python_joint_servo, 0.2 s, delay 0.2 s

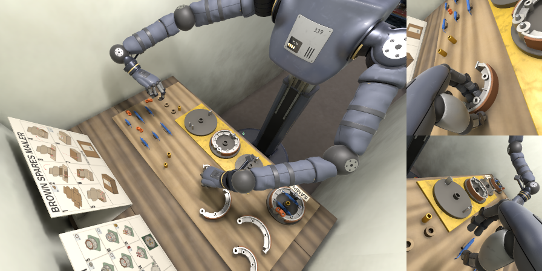R joints 61 48 -66 46 120 -100 -124, 523 -370 144, 1 24 -97, -44 87 21, 31, tips 15 24 124, 24 70 125, 7 70 126, -10 41 66, -21 39 59. L joints 42 21 -52 67 72 -59 -51, 569 68 29, 1 0 -100, -25 97 0, 20, tips 15 -29 125, 24 -65 126, 7 -64 126, -10 -40 66, -21 -39 60. Torso joints 786. Base. Camera 806 240 800, -39 -40 -83, -75 66 3
right.servo_j([1.071, 0.834, -1.148, 0.797, 2.087, -1.750, -2.159])
right.gripper.move(0.031)
right.move_thumb(0.015, 0.024, 0.124)
right.move_index(0.024, 0.070, 0.125)
right.move_middle(0.007, 0.070, 0.126)
right.move_ring(-0.010, 0.041, 0.066)
right.move_little(-0.021, 0.039, 0.059)
left.servo_j([0.741, 0.367, -0.915, 1.175, 1.257, -1.037, -0.897])
left.gripper.move(0.020)
left.move_thumb(0.015, -0.029, 0.125)
left.move_index(0.024, -0.065, 0.126)
left.move_middle(0.007, -0.064, 0.126)
left.move_ring(-0.010, -0.040, 0.066)
left.move_little(-0.021, -0.039, 0.060)
torso.move(0.786)
base.move(0.000, 0.000, 0.000)

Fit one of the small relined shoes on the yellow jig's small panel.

right.servo_j([1.070, 0.835, -1.148, 0.799, 2.088, -1.750, -2.159])
right.move_thumb(0.015, 0.023, 0.124)
right.move_index(0.023, 0.069, 0.125)
left.servo_j([0.753, 0.374, -0.914, 1.195, 1.265, -1.062, -0.895])
left.gripper.move(0.003)
left.move_thumb(0.017, -0.053, 0.117)
left.move_index(0.023, -0.054, 0.122)
left.move_middle(0.006, -0.053, 0.121)
left.move_ring(-0.010, -0.040, 0.062)
left.move_little(-0.020, -0.040, 0.056)
